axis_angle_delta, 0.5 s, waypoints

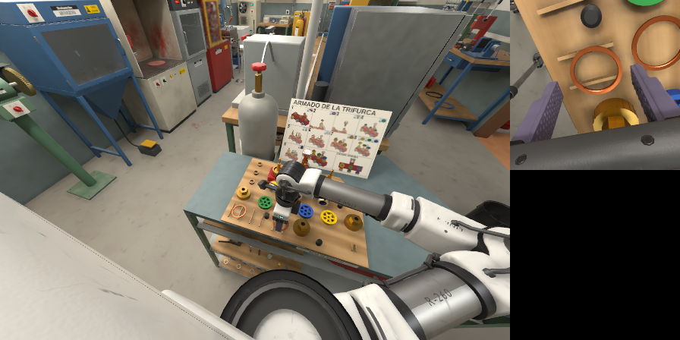R 549 63 53, 0 0 -100, 100 4 0, 70. Base. Camera 243 32 606, 63 28 -72, 40 -92 0

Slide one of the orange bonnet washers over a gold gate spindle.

position: 0.1 0.1 -2.4; rotation: 0.00 -0.02 -1.00 2.3; gripper: 5.4
base: 0.0 0.0 0.0
